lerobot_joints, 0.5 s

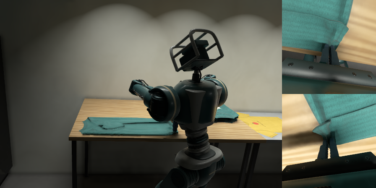R joints 95 55 -112 108 -94 72 -93, 431 -256 38, 1 0 -100, 55 84 0, 8. L joints 91 -13 -107 102 -93 72 82, 240 -131 37, 0 -1 -100, -55 -83 1, 4. Torso joints 398. Base. Camera -721 1010 695, 73 -62 -28, -63 -77 7
{"right_j1.pos": 94.6, "right_j2.pos": 54.7, "right_j3.pos": -112.2, "right_j4.pos": 108.1, "right_j5.pos": -93.7, "right_j6.pos": 71.6, "right_j7.pos": -93.1, "right_grip.pos": 7, "left_j1.pos": 91.3, "left_j2.pos": -13.5, "left_j3.pos": -106.9, "left_j4.pos": 102.2, "left_j5.pos": -92.7, "left_j6.pos": 72.2, "left_j7.pos": 82.5, "left_grip.pos": 4, "t1.pos": 398.4, "forward.pos": 0.0, "left.pos": 0.0, "turn_left.pos": 0.0}

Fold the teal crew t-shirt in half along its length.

{"right_j1.pos": 96.1, "right_j2.pos": 54.0, "right_j3.pos": -112.4, "right_j4.pos": 108.0, "right_j5.pos": -92.2, "right_j6.pos": 72.8, "right_j7.pos": -92.9, "right_grip.pos": 6, "left_j1.pos": 92.3, "left_j2.pos": -12.4, "left_j3.pos": -105.8, "left_j4.pos": 103.2, "left_j5.pos": -91.7, "left_j6.pos": 72.9, "left_j7.pos": 82.1, "left_grip.pos": 0, "t1.pos": 397.6, "forward.pos": 0.0, "left.pos": -0.1, "turn_left.pos": 0.0}
